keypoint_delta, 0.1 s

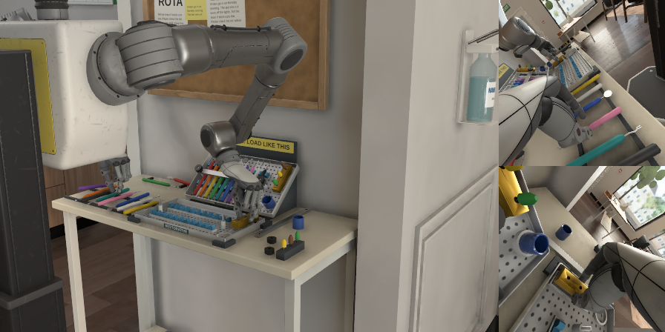R -17 509 1429, -10 98 -14, 80 0 -60, 9, tips 16 33 134, 16 68 135, 7 48 68, -11 46 60. L -419 499 1672, 6 100 -5, -80 7 60, 7, tips 16 -33 134, 17 -67 136, 7 -47 80, -11 -43 71. Camera 545, 0 25 97, 100 1 0

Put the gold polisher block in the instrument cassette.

R500502498507499496492500507t499512497i502489497m500499500r500500500 L500500500503500497496500503t501500500i500500500m500500500r500500499
